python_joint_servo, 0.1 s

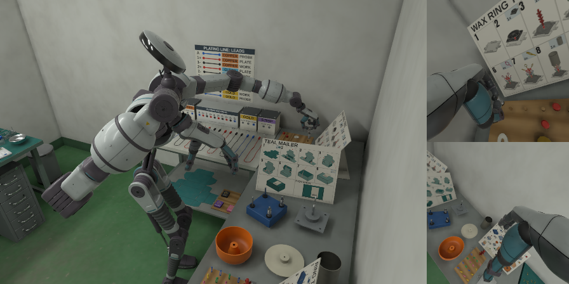R joints 123 111 -63 123 100 -92 14, 348 -579 574, 1 0 -100, 100 0 1, 119, tips 21 -14 152, 30 130 154, 6 130 155. L joints 96 51 -100 52 89 -34 10, 900 582 105, 1 0 -100, -100 -9 -1, 3, tips 24 -39 133, 27 -73 135, 9 -53 81. Torso joints 524. Base. Camera 460 -1360 1127, -11 86 -51, 99 11 -3
right.servo_j([2.149, 1.937, -1.099, 2.138, 1.753, -1.613, 0.236])
right.gripper.move(0.119)
right.move_thumb(0.021, -0.014, 0.152)
right.move_index(0.030, 0.130, 0.154)
right.move_middle(0.006, 0.130, 0.155)
left.servo_j([1.668, 0.887, -1.750, 0.906, 1.561, -0.591, 0.177])
left.gripper.move(0.003)
left.move_thumb(0.024, -0.039, 0.133)
left.move_index(0.027, -0.073, 0.135)
left.move_middle(0.009, -0.053, 0.081)
torso.move(0.524)
base.move(0.000, 0.000, 0.000)

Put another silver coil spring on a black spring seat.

right.servo_j([2.149, 1.937, -1.098, 2.138, 1.753, -1.614, 0.236])
left.servo_j([1.771, 0.936, -1.793, 1.016, 1.518, -0.655, 0.259])
left.gripper.move(0.000)
left.move_thumb(0.025, -0.045, 0.131)
left.move_index(0.028, -0.068, 0.133)
left.move_middle(0.009, -0.054, 0.080)
